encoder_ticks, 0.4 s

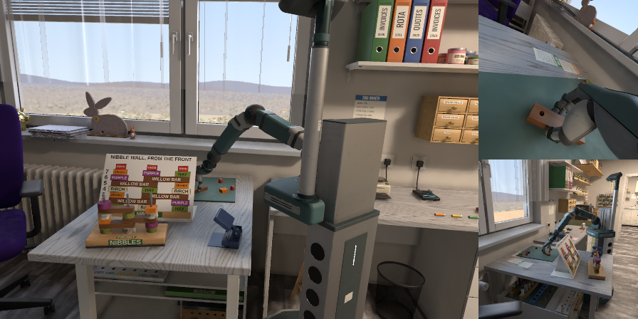R joints -12 61 77 4 11, 739 161 781, -1 12 -99, 100 5 0, 26, tips 15 25 124, 24 64 126, 6 68 124. Torso joints 613. Base. Camera -703 925 1341, 79 -57 -23, -58 -81 4
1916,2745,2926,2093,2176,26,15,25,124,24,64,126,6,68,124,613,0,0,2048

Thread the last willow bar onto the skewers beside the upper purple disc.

1924,2741,2962,2033,2355,11,16,37,121,23,57,124,6,64,123,613,0,0,2048
